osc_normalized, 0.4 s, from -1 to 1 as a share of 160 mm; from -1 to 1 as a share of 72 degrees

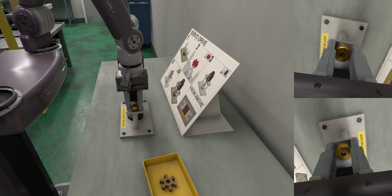R 387 -60 118, 0 0 -100, -100 4 0, 29. L 391 95 119, 0 0 -100, 100 -3 0, 28. Base. Camera 379 -579 489, 8 83 -55, 99 -12 -4

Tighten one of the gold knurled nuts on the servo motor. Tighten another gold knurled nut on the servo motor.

[-0.024, 0.014, 0.000, -0.009, -0.001, -0.605, 0.99, 0.024, -0.016, 0.002, -0.002, 0.000, -0.604, 0.99, 0.000, 0.000, 0.000]
